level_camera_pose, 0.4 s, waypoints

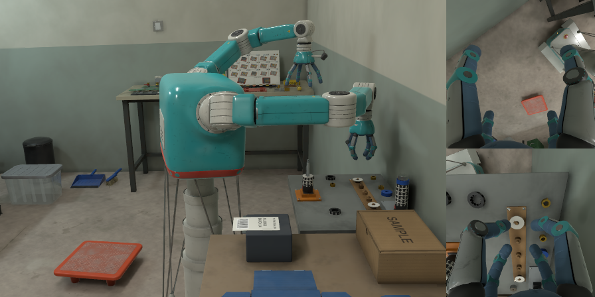R 453 485 1553, -1 100 -1, 65 0 -76, 42, tips 0 -27 123, 27 0 123, 0 28 123, -27 0 123. L 324 288 1962, 0 100 0, 19 0 -98, 126, tips 0 73 123, 73 0 123, 0 -73 123, -73 0 123. Base. Camera 583, -1 28 96, 100 4 0
R613621638499600499565500424042t500500500i500500500m500500500r500500500 L581572740500600500519500402126t500500500i500500500m500500500r500500500 B500500500

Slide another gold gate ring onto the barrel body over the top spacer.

R623636644500600499564500423042t500501500i499500500
